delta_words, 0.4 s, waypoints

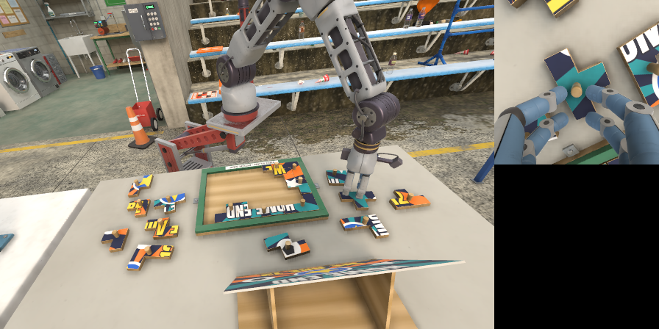R 282 495 494, 0 100 1, -44 1 -90, 21, tips 19 -18 147, 18 19 147, -18 19 147, -18 -19 147. Base. Camera 1335, -5 61 79, 100 8 0

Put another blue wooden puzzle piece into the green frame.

R down 4 near 1 tipaway 0 close 21t500509498i500488497m500488497r500513497 B500500500
